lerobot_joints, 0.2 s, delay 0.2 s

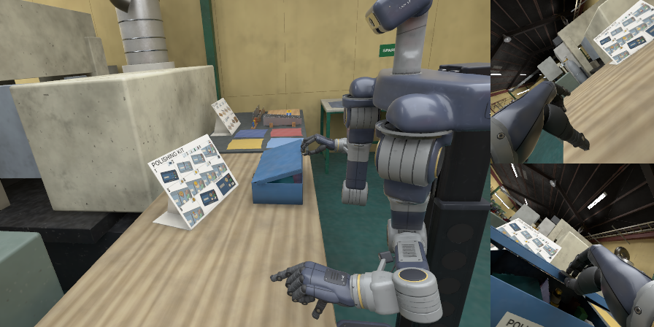R joints 92 6 9 98 96 -99 -75, 259 -495 174, 84 -3 -54, 54 -1 84, 6, tips 15 36 125, 21 57 125, 4 57 125, -12 58 121, -28 60 109. L joints 58 -23 18 123 82 -92 -79, 305 299 112, 59 -16 -79, -76 21 -61, 71, tips 15 12 123, 15 -104 124, 6 -43 74, -10 -40 66, -22 -39 59. Torso joints 597. Base. Camera 299 776 603, 18 -92 -35, -98 -16 -8
{"right_j1.pos": 92.5, "right_j2.pos": 6.3, "right_j3.pos": 9.3, "right_j4.pos": 98.2, "right_j5.pos": 96.0, "right_j6.pos": -98.9, "right_j7.pos": -75.0, "right_grip.pos": 7, "right_thumb_x.pos": 15.0, "right_thumb_y.pos": 36.0, "right_thumb_z.pos": 124.9, "right_index_x.pos": 20.8, "right_index_y.pos": 57.2, "right_index_z.pos": 125.2, "right_middle_x.pos": 3.9, "right_middle_y.pos": 57.5, "right_middle_z.pos": 125.1, "right_ring_x.pos": -12.3, "right_ring_y.pos": 58.3, "right_ring_z.pos": 121.5, "right_little_x.pos": -27.7, "right_little_y.pos": 59.8, "right_little_z.pos": 109.2, "left_j1.pos": 57.6, "left_j2.pos": -22.8, "left_j3.pos": 18.3, "left_j4.pos": 123.3, "left_j5.pos": 81.8, "left_j6.pos": -91.5, "left_j7.pos": -78.5, "left_grip.pos": 74, "left_thumb_x.pos": 15.0, "left_thumb_y.pos": 12.2, "left_thumb_z.pos": 123.0, "left_index_x.pos": 15.0, "left_index_y.pos": -103.8, "left_index_z.pos": 124.3, "left_middle_x.pos": 6.3, "left_middle_y.pos": -43.2, "left_middle_z.pos": 73.8, "left_ring_x.pos": -10.1, "left_ring_y.pos": -39.8, "left_ring_z.pos": 66.3, "left_little_x.pos": -21.7, "left_little_y.pos": -38.9, "left_little_z.pos": 59.3, "t1.pos": 596.7, "forward.pos": 0.0, "left.pos": 0.0, "turn_left.pos": 0.0}

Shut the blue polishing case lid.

{"right_j1.pos": 92.5, "right_j2.pos": 4.1, "right_j3.pos": 10.6, "right_j4.pos": 88.1, "right_j5.pos": 101.2, "right_j6.pos": -101.0, "right_j7.pos": -85.6, "right_grip.pos": 0, "right_thumb_x.pos": 16.0, "right_thumb_y.pos": 40.1, "right_thumb_z.pos": 122.9, "right_index_x.pos": 20.7, "right_index_y.pos": 56.4, "right_index_z.pos": 124.8, "right_middle_x.pos": 3.9, "right_middle_y.pos": 58.0, "right_middle_z.pos": 124.8, "right_ring_x.pos": -12.1, "right_ring_y.pos": 57.6, "right_ring_z.pos": 122.0, "right_little_x.pos": -27.6, "right_little_y.pos": 60.5, "right_little_z.pos": 109.2, "left_j1.pos": 57.7, "left_j2.pos": -22.8, "left_j3.pos": 18.4, "left_j4.pos": 123.2, "left_j5.pos": 81.8, "left_j6.pos": -91.5, "left_j7.pos": -78.6, "left_grip.pos": 74, "left_thumb_x.pos": 15.0, "left_thumb_y.pos": 12.5, "left_thumb_z.pos": 123.0, "left_index_x.pos": 15.0, "left_index_y.pos": -104.9, "left_index_z.pos": 124.5, "left_middle_x.pos": 6.3, "left_middle_y.pos": -43.4, "left_middle_z.pos": 73.3, "left_ring_x.pos": -10.1, "left_ring_y.pos": -39.9, "left_ring_z.pos": 66.4, "left_little_x.pos": -21.5, "left_little_y.pos": -38.8, "left_little_z.pos": 59.2, "t1.pos": 596.8, "forward.pos": 0.0, "left.pos": -0.1, "turn_left.pos": 0.0}
